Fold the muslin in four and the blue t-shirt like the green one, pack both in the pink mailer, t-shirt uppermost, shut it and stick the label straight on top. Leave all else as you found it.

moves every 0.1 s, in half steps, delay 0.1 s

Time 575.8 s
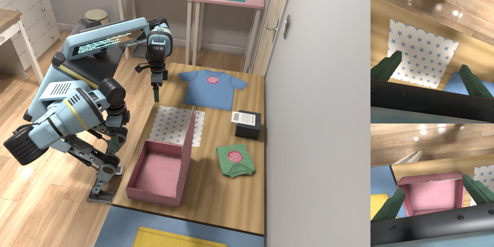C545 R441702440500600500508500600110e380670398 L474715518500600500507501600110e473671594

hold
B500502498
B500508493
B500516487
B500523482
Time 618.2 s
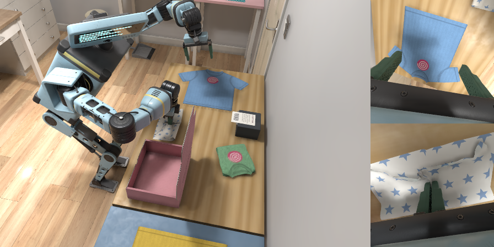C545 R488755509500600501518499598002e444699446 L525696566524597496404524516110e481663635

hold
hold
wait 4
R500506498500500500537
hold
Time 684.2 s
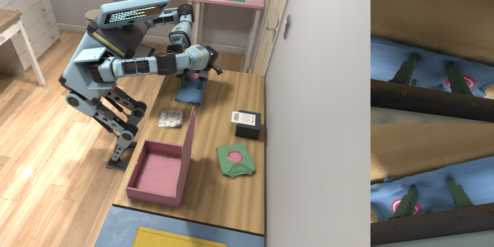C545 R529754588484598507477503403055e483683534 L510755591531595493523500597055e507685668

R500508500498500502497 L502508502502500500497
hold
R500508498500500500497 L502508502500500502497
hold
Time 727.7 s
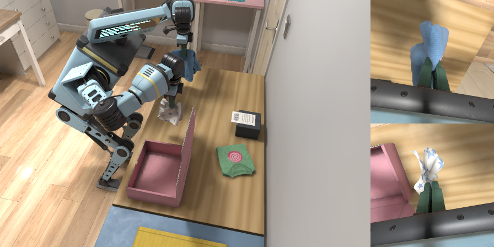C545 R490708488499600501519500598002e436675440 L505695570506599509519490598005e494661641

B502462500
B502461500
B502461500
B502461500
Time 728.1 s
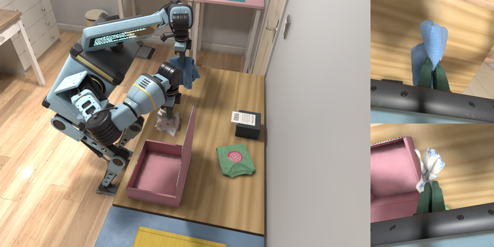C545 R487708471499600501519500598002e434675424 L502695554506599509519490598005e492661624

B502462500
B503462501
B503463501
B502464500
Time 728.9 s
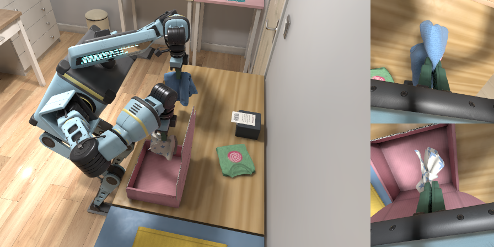C545 R483708440499600501519500598002e430675392 L498695522506599509519490598005e487661592

B501474500
B501476500
B501479500
B501482500
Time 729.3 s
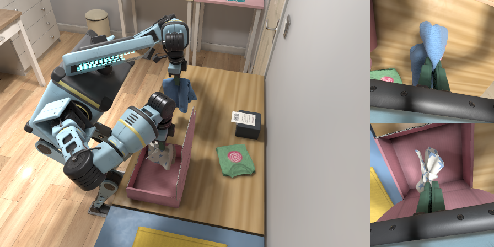C545 R482708429499600501519500598002e428675380 L497695511506599509519490598005e486661581

B501485500
B501488500
B501491500
B500494500
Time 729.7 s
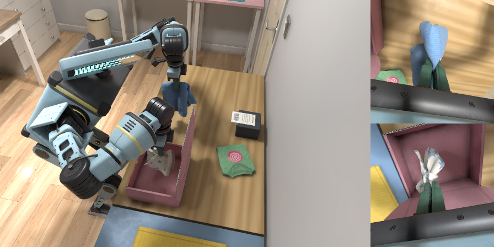C545 R481708423499600501519500598002e427675373 L496695505506599509519490598005e485661574

hold
hold
hold
hold
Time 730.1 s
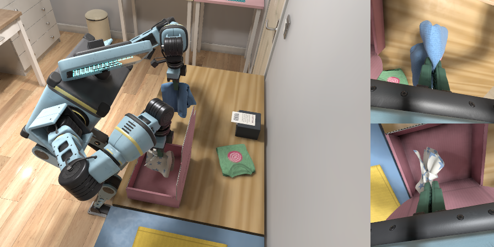C545 R481708422499600501519500598002e427675372 L496695504506599509519490598005e485661573

hold
hold
hold
hold
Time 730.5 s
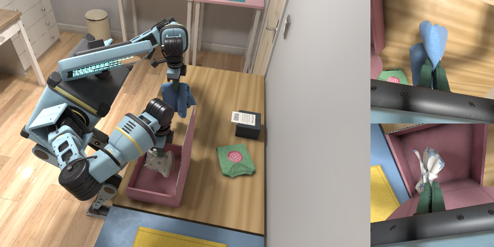C545 R481708422499600501519500598002e427675372 L496695504506599509519490598005e485661573

hold
hold
hold
hold
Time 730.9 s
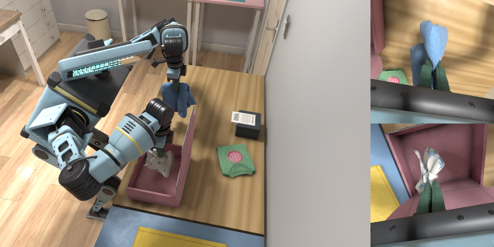C545 R481708422499600501519500598002e427675372 L496695504506599509519490598005e485661573

hold
hold
hold
hold
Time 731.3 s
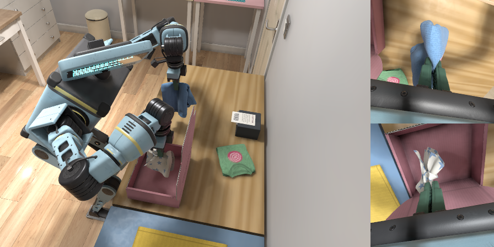C545 R481708422499600501519500598002e427675372 L496695504506599509519490598005e485661573

hold
hold
hold
hold
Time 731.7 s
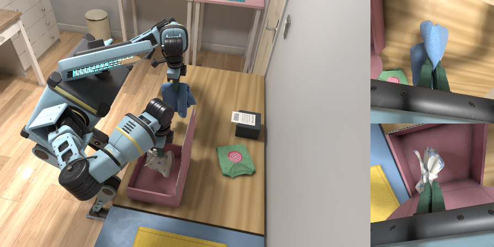C545 R481708422499600501519500598002e427675372 L496695504506599509519490598005e485661573

hold
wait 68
R500502500
R497510496498498500500
R494520491494498499500
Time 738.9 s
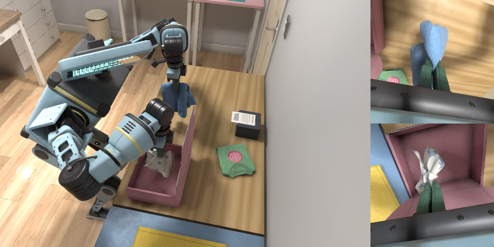C545 R481708422499600500518500598002e427675372 L496695504506599509519490598005e485661573

R493532485492498501500
R495542481490500502500
R496548476488500502500
R496550476484500503500
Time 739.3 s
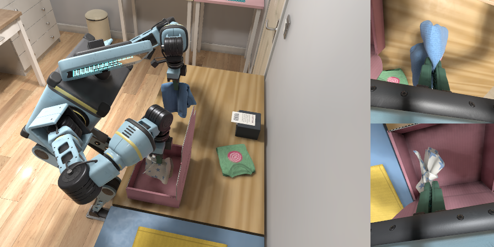C545 R480716418499600494518507598002e426678371 L496695504506599509519490598005e485661573

R495552481482500503500
R495550485480500503500e509506503
R499544492479500506500
R500536502478500504500
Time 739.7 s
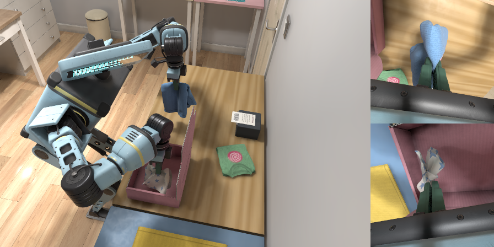C545 R479727414496598480517521596002e427681370 L496695504506599509519490598005e485661573

R502536512478500504500
R503536520480498503500
R505538528483500505500e545488535
R507538531484500503500e546482541
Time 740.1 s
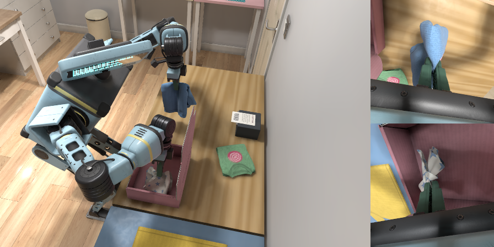C545 R480735417493593465516536592002e435682375 L496695504506599509519490598005e485661573

R507538531486500502500e543490539
R505540530488500502500e542492542
R507536527490500502500e538488542
R507530527492500501500e533494537
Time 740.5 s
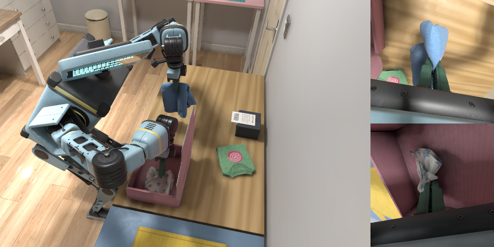C545 R481744424491589455515546588002e445679384 L496695504506599509519490598005e485661573

R504526524494500501500
R503522518496500501500
R502516512496500501500
R501510508
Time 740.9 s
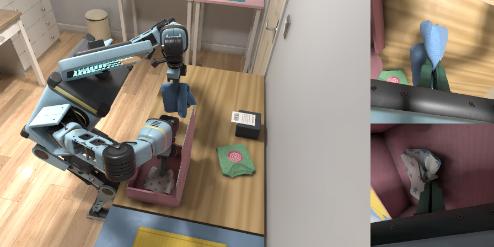C545 R482749429490587451515550585002e451679391 L496695504506599509519490598005e485661573

R501504504
hold
hold
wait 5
R500500502500500500520
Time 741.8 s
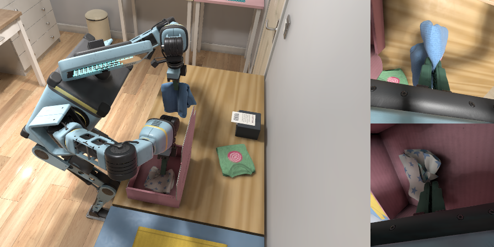C545 R482750429490586451515550585002e452680392 L496695504506599509519490598005e485661573

R501498504
R502498510504500499500
R505498517510500498500
R506496521516500497500
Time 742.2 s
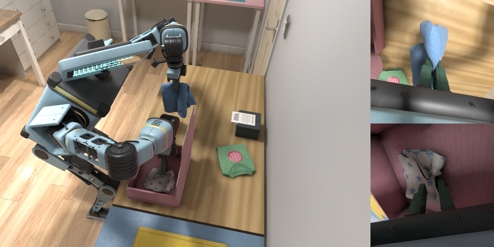C545 R483750431490588453515548586022e453680392 L496695504506599509519490598005e485661573

R504494526519500495500
R504490526523500494500
R504484524526500496500
R503474520524500496500
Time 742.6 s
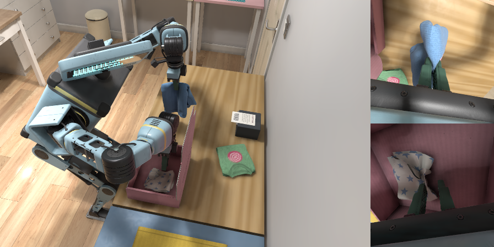C545 R484748436493594467517534593022e451680390 L496695504506599509519490598005e485661573

R504462511522500496500
R500450502520500497500e467482471
R499442492520500497500e460480468
R496436478517500495500e453484463
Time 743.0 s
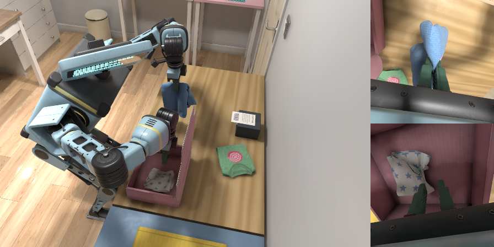C545 R484739438496598483517518597022e445679384 L496695504506599509519490598005e485661573

R495434468518500497500e449488462
R492438463516500497500
R491446461512500498500
R494458466510500498500
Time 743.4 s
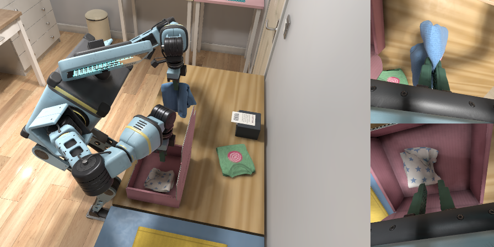C545 R482725431499600495517505598022e434676376 L496695504506599509519490598005e485661573

R496472476508500499500
R498488488
hold
R500500500
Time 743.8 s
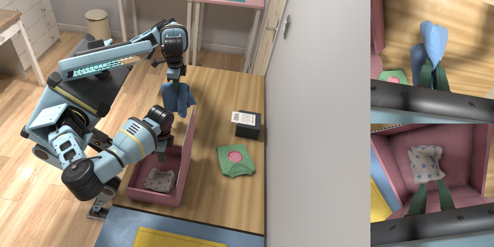C545 R482720427500600500517500599022e428676372 L496695504506599509519490598005e485661573

hold
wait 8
R500516498502500500497
R499534496502502500500
R499550494502502500497
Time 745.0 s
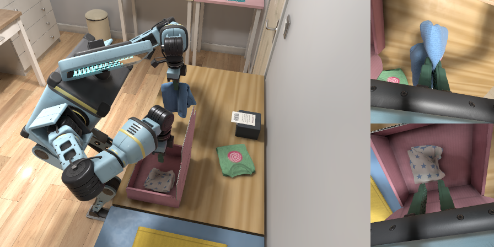C545 R482721427500600500517500599019e428677372 L496695504506599509519490598005e485661573

R499562494
R499576492502502500497e492528487
R499582492504502499500e492528489
R499576492
